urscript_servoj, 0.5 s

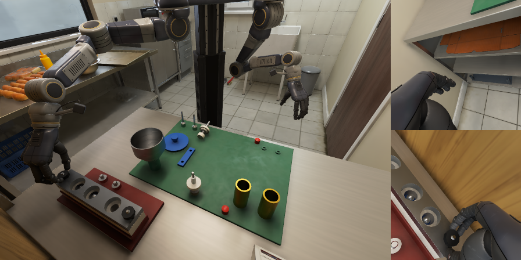R joints 84 87 -105 56 103 -39 -10, 473 -657 920, 0 0 -100, 93 -36 0, 28, tips 13 26 124, 24 70 125, 6 69 124, -10 41 58, -22 39 53. L joints 18 -23 9 130 18 -78 -25, 302 269 833, -9 0 -100, -100 0 9, 96, tips 15 12 123, 21 -106 124, 4 -106 125, -13 -107 122, -28 -104 102. Torso joints 590. Base. Camera 898 -341 1321, -76 17 -63, 26 96 -6
servoj([1.4593, 1.5257, -1.8301, 0.9805, 1.7894, -0.6894, -0.1734]) # right
rq_move(180) # right
set_thumb([0.013, 0.026, 0.124]) # right
set_index([0.024, 0.070, 0.125]) # right
set_middle([0.006, 0.069, 0.124]) # right
set_ring([-0.010, 0.041, 0.058]) # right
set_little([-0.022, 0.039, 0.053]) # right
servoj([0.3174, -0.3995, 0.1649, 2.2643, 0.3060, -1.3642, -0.4411]) # left
rq_move(0) # left
set_thumb([0.015, 0.012, 0.123]) # left
set_index([0.021, -0.106, 0.124]) # left
set_middle([0.004, -0.106, 0.125]) # left
set_ring([-0.013, -0.107, 0.122]) # left
set_little([-0.028, -0.104, 0.102]) # left
set_torso([0.590])
set_base([0.000, 0.000, 0.0000])

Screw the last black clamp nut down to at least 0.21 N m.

servoj([1.2903, 1.4063, -1.5223, 0.4906, 2.0575, -1.1632, -1.2174]) # right
rq_move(191) # right
set_thumb([0.015, 0.029, 0.125]) # right
set_index([0.023, 0.071, 0.125]) # right
set_middle([0.007, 0.068, 0.126]) # right
set_ring([-0.010, 0.040, 0.066]) # right
set_little([-0.021, 0.039, 0.060]) # right
servoj([0.3180, -0.4031, 0.1653, 2.2592, 0.3077, -1.3560, -0.4442]) # left
set_torso([0.592])
